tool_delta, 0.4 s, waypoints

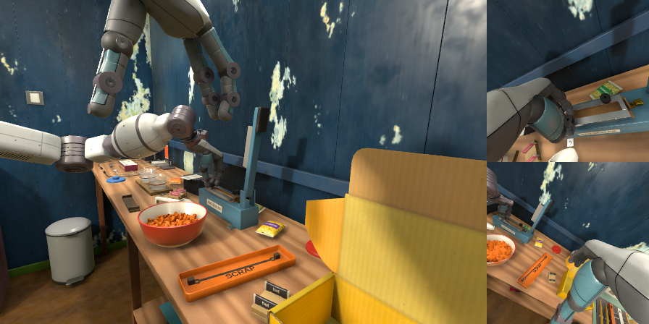R -92 -14 304, 0 100 0, 81 0 59, 119, tips 21 -14 152, 30 130 154, 6 130 155. L -115 238 872, 0 100 0, -55 0 -83, 13, tips 22 -41 153, 34 -75 154, 9 -74 154. Base. Camera 345, 0 18 98, 100 -2 0

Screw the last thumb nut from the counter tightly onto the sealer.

R500500500t500500500 L500500508500500500487t502481494i498510497m499509496 B500500500
